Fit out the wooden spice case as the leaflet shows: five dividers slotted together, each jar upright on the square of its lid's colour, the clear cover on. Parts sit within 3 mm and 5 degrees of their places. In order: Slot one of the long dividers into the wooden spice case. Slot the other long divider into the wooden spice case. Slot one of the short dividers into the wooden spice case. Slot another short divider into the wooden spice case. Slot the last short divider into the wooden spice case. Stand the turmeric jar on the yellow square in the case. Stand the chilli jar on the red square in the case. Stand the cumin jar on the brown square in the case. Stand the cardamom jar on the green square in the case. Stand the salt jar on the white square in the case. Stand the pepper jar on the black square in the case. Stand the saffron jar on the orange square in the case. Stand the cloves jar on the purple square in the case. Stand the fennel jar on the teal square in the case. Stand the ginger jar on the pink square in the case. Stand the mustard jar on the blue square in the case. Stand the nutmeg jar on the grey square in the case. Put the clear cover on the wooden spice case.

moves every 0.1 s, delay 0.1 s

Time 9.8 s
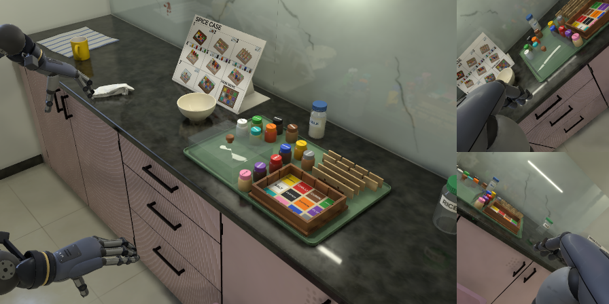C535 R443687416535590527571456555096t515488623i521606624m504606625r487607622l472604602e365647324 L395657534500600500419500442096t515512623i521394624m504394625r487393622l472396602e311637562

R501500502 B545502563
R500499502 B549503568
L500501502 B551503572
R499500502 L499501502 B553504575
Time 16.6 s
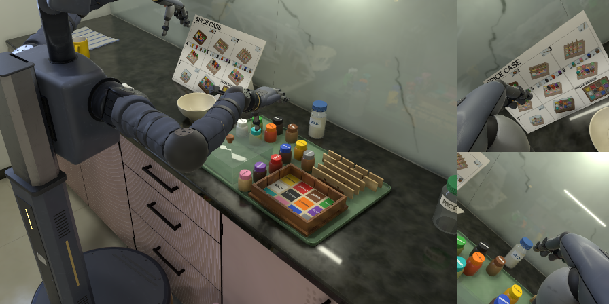C535 R531687570526590535554456572096t515488623i521606624m504606625r487607622l472604602e480647460 L453657672500600500437500422096t515512623i521394624m504394625r487393622l472396602e365638676

Ri502500500m501500500r500458494l502476507
Ri502500500m502500500r502437467l506446496
Rm502500500r503451448l507440468
Rr502479458l505463455
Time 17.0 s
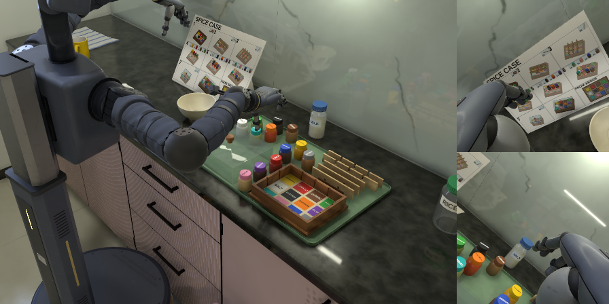C535 R531687570526590535554456572096t515488623i523605624m505606625r488560612l474575609e480647460 L453657672500600500437500422096t515512623i521394624m504394625r487393622l472396602e365638676

Rl501490466
hold
Rt500501500i500498501m500499500r500501495l500501494
R505501499t500509501i500488501m500491500 L496500499
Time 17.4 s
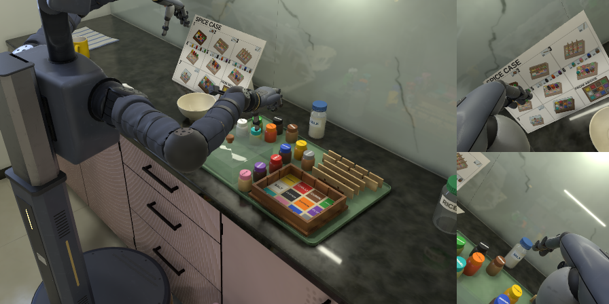C535 R531687570526590535554456572096t515488623i523606624m506606625r490539570l478538563e480647460 L453657672500600500437500422096t515512623i521394624m504394625r487393622l472396602e365638676

R514502498498501501500t500512501i500486501m500488500 L491500498
R526503497497502503500t500515501i501489500m500488500 L482500496
R537505496496503504500t500513500i501490500m500488500 L474500494
R545507495495503505500t500513500i500489500m500488500 L467500493
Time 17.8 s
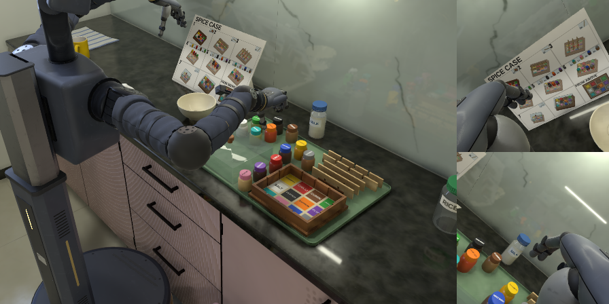C535 R538688569525591532556459572078t515500624i523591626m506595625r490540566l478539560e482646462 L449657671500600500437500422096t515512623i521394624m504394625r487393622l472396602e362638677

R550508494494504505500t500514500i500489500m500488500 L461500492
R552510494494504505500t500512500i500489500m500488500 L463500492
R552511494495504505500t500510500i500488500m500488500 L469500493
R552514494495504504500t500509500i500487500m500488500 L478500495
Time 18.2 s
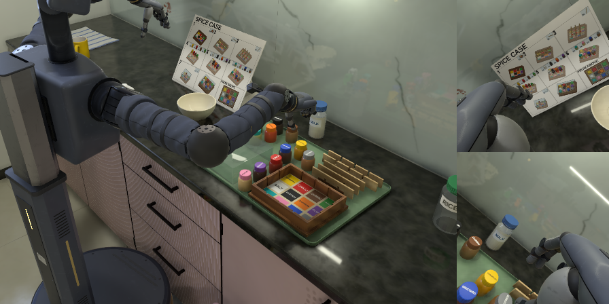C535 R559692566518596523563471572046t515517624i524578626m506579625r490540566l478539560e492651470 L433657667501600500437500422096t515512623i521394624m504394625r487393622l472396602e349640678

R551516493494504504500t500509500i500487500m500488500 L485500497
R550519494493505505500t500510500i500493500m500489500 L492499498
R549522494494505505500t500504500i500495500m500495500
R546527495494504504500t500504500m500497500
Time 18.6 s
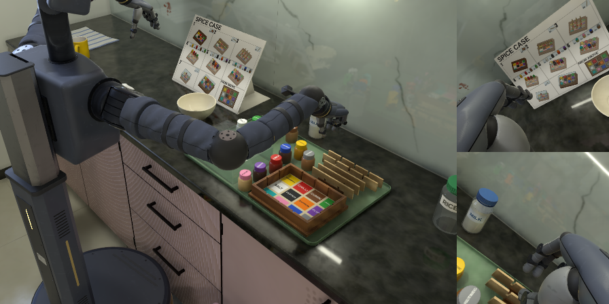C535 R581700563511598514569482570020t515528625i524562626m506564626r490540566l478539560e503663483 L426657666500600500437500422096t515512623i521394624m504394625r487393622l472396602e343641679

R542531495493504504500t500502499i500497499m500498499e518517544
R534535496494504504500t501509497i499495498m500494498r500500498l501501498
R525536497494504503500t500502500i500501500m500499500r500499500l501500500
R515532498495503502500m500501501r500500501 L499500500
